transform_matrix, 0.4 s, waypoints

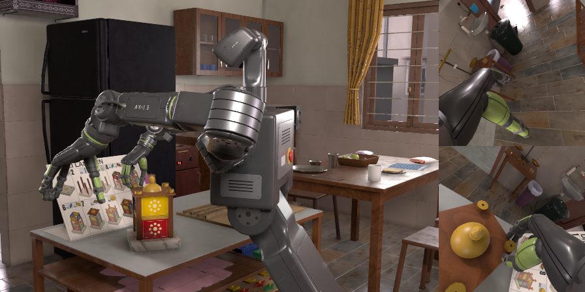R 529 -284 210, -1 0 -100, 48 87 -1, 32, tips 15 23 124, 24 70 125, 6 69 126, -10 40 66, -21 39 60. L 314 398 327, 1 0 -100, -100 0 -1, 96, tips 15 12 123, 21 -106 124, 4 -106 125, -13 -107 122, -28 -104 102. Base. Camera -313 1326 574, 31 -94 -12, -95 -31 1
right matrix: -0.875 0.485 -0.011 0.529 0.485 0.875 -0.005 -0.284 0.008 -0.010 -1.000 0.210; gripper: 0.032; thumb: 0.015 0.023 0.124; index: 0.024 0.070 0.125; middle: 0.006 0.069 0.126; ring: -0.010 0.040 0.066; little: -0.021 0.039 0.060
left matrix: -0.001 -1.000 0.006 0.314 -1.000 0.001 -0.002 0.398 0.002 -0.006 -1.000 0.327; gripper: 0.096; thumb: 0.015 0.012 0.123; index: 0.021 -0.106 0.124; middle: 0.004 -0.106 0.125; ring: -0.013 -0.107 0.122; little: -0.028 -0.104 0.102
base: 0.000 0.000 0.000

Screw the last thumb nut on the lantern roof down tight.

right matrix: -0.933 -0.359 -0.006 0.530 -0.359 0.933 -0.004 -0.284 0.007 -0.002 -1.000 0.210; index: 0.024 0.071 0.126
left matrix: 0.000 -1.000 0.006 0.314 -1.000 0.000 -0.002 0.398 0.002 -0.006 -1.000 0.326
